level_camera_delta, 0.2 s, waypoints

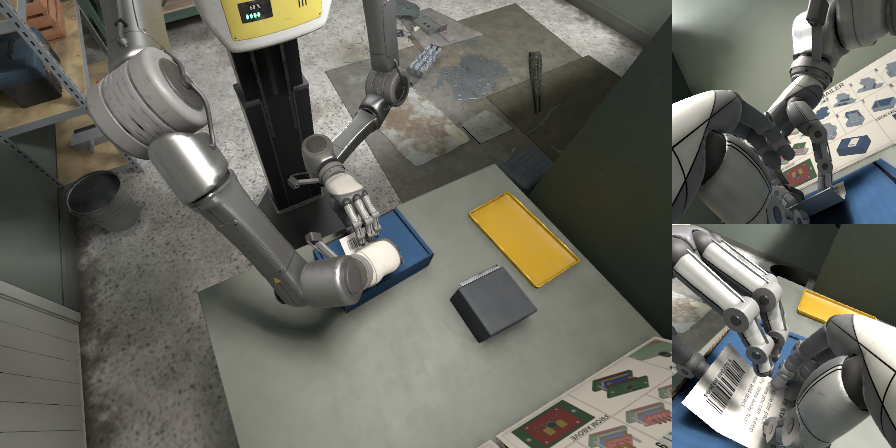R 54 676 310, -7 96 28, 89 -7 45, 26, tips 15 29 134, 25 72 136, 7 71 136, -12 72 131. L 28 648 353, 33 61 -72, -36 78 51, 48, tips 13 -15 133, 25 -79 135, 6 -80 135, -11 -80 131. Base. Camera 766, -3 86 51, 100 3 0

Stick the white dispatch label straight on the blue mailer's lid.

R500502498504500503501t500500500i500500499m500500500r499502501 L501499499500500500517t498510499i500492500m500492500r500492500 B500500500
